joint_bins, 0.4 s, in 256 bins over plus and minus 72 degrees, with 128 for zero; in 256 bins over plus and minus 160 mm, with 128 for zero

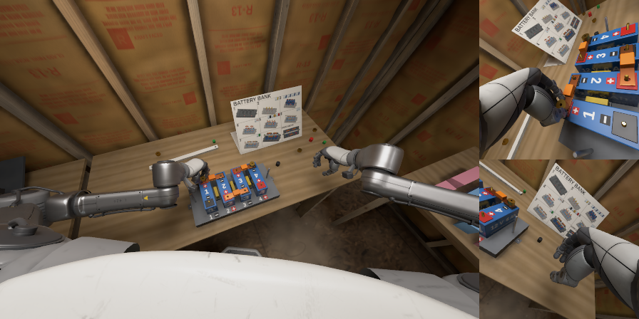R joints 25 78 -58 131 30 -44 51, 504 -299 194, 0 0 -100, 90 44 0, 28, tips 15 29 134, 26 73 135, 7 73 135, -11 43 71. L joints 19 60 -66 133 6 -63 64, 446 205 126, 0 1 -100, -94 35 0, 14, tips 16 -35 133, 25 -67 135, 5 -63 134, -11 -44 65. Torso joints 923. Base. Head 5 55. Camera 125 8 761, 57 5 -82, 9 -100 0

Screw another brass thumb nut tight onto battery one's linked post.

128 128 128 128 128 128 128 69 128 128 128 128 128 128 128 128 128 128 128 128 169 145 91 120 182 182 53 1 123 148 143 130 115 135 129 116 134 128 126 125 129 128 128 128 128 128
